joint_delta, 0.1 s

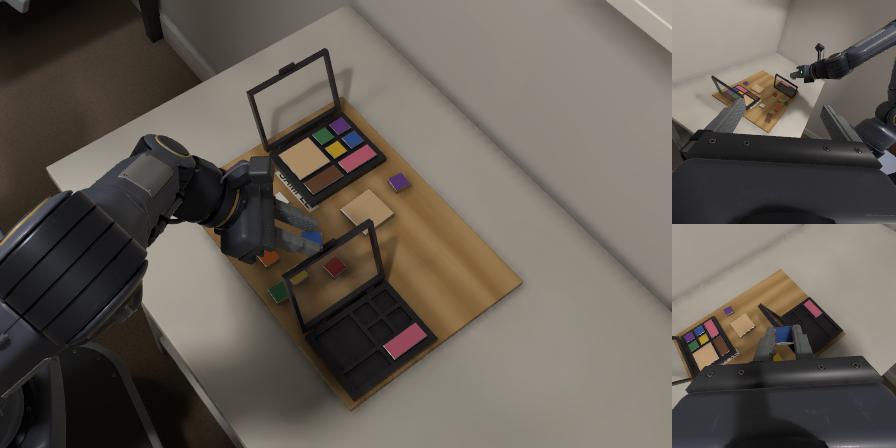R joints -4 33 22 120 77 -59 122, 513 -161 178, 67 -32 -67, -42 -91 0, 25. L joints 31 0 -12 119 57 82 65, 364 253 320, 47 -85 -26, -80 -53 27, 110. Torso joints 518. Base. Camera 259 -639 1110, 27 44 -86, 87 -49 3

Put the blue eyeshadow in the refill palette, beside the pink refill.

R605456470542353646478496 L500500500500500499500500 B500500500
